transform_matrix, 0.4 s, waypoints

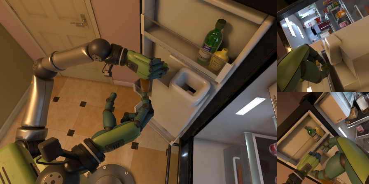R 398 -41 1560, 77 62 -17, 63 -78 1, 63, tips 15 8 125, 24 85 125, 7 85 125, -10 40 66, -21 40 59. L 599 -1 1478, 90 -34 -26, 35 93 1, 5, tips 16 -33 124, 15 -60 125, 7 -45 62, -10 -43 56, -22 -42 51. Camera 285 -195 1901, 36 37 -86, 69 -72 -2
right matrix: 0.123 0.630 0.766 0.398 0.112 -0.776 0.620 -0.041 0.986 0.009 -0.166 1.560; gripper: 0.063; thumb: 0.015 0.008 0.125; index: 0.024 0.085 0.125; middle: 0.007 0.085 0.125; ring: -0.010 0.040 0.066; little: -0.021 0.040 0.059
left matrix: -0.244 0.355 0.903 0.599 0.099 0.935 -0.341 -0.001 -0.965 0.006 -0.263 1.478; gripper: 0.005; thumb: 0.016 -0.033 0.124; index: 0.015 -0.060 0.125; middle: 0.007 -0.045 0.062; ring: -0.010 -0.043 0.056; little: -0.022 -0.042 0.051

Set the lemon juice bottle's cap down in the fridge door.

right matrix: 0.124 0.630 0.767 0.398 0.111 -0.777 0.620 -0.041 0.986 0.009 -0.166 1.560; gripper: 0.062; index: 0.024 0.086 0.125
left matrix: -0.249 0.356 0.901 0.609 0.100 0.935 -0.341 0.004 -0.963 0.006 -0.268 1.429; gripper: 0.000; thumb: 0.018 -0.053 0.117; index: 0.018 -0.042 0.118; little: -0.021 -0.042 0.051
